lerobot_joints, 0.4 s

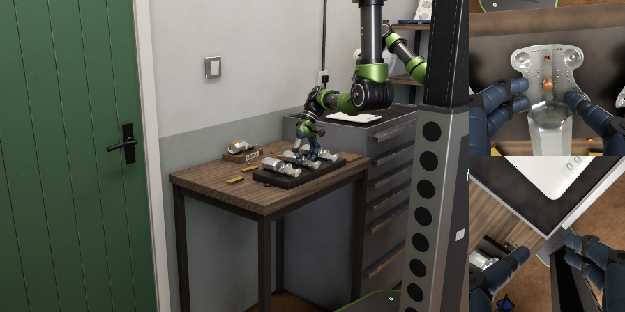R joints 7 -7 132 37 -103 131, 408 -197 285, 0 0 -100, -52 -85 0, 39, tips 0 -29 145, 12 28 146, -12 28 146. L joints -17 -16 102 -38 -99 -71, 339 209 61, 1 0 -100, -5 100 0, 38, tips 0 28 144, 12 -28 145, -12 -26 145. Torso joints 825. Base. Camera -891 1354 558, 80 -53 -28, -56 -83 -2
{"right_j1.pos": 7.2, "right_j2.pos": -6.9, "right_j3.pos": 132.4, "right_j4.pos": 37.1, "right_j5.pos": -103.2, "right_j6.pos": 130.5, "right_grip.pos": 31, "right_thumb_x.pos": 0.0, "right_thumb_y.pos": -28.5, "right_thumb_z.pos": 145.2, "right_index_x.pos": 11.5, "right_index_y.pos": 27.7, "right_index_z.pos": 146.4, "right_middle_x.pos": -11.5, "right_middle_y.pos": 27.9, "right_middle_z.pos": 146.4, "left_j1.pos": -17.4, "left_j2.pos": -15.7, "left_j3.pos": 101.6, "left_j4.pos": -37.7, "left_j5.pos": -99.3, "left_j6.pos": -71.2, "left_grip.pos": 30, "left_thumb_x.pos": 0.0, "left_thumb_y.pos": 27.9, "left_thumb_z.pos": 144.0, "left_index_x.pos": 11.5, "left_index_y.pos": -28.2, "left_index_z.pos": 145.2, "left_middle_x.pos": -11.5, "left_middle_y.pos": -26.3, "left_middle_z.pos": 144.7, "t1.pos": 825.2, "forward.pos": 0.0, "left.pos": 0.0, "turn_left.pos": 0.0}

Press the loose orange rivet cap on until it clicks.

{"right_j1.pos": 7.1, "right_j2.pos": -6.8, "right_j3.pos": 132.4, "right_j4.pos": 37.1, "right_j5.pos": -103.3, "right_j6.pos": 130.6, "right_grip.pos": 31, "right_thumb_x.pos": 0.0, "right_thumb_y.pos": -28.7, "right_thumb_z.pos": 145.2, "right_index_x.pos": 11.5, "right_index_y.pos": 27.0, "right_index_z.pos": 146.5, "right_middle_x.pos": -11.5, "right_middle_y.pos": 26.9, "right_middle_z.pos": 146.5, "left_j1.pos": -17.5, "left_j2.pos": -16.0, "left_j3.pos": 103.0, "left_j4.pos": -37.8, "left_j5.pos": -100.4, "left_j6.pos": -72.0, "left_grip.pos": 49, "left_thumb_x.pos": 0.0, "left_thumb_y.pos": 36.8, "left_thumb_z.pos": 146.6, "left_index_x.pos": 11.5, "left_index_y.pos": -34.4, "left_index_z.pos": 147.3, "left_middle_x.pos": -11.5, "left_middle_y.pos": -37.0, "left_middle_z.pos": 147.4, "t1.pos": 824.5, "forward.pos": 0.0, "left.pos": -0.1, "turn_left.pos": 0.0}
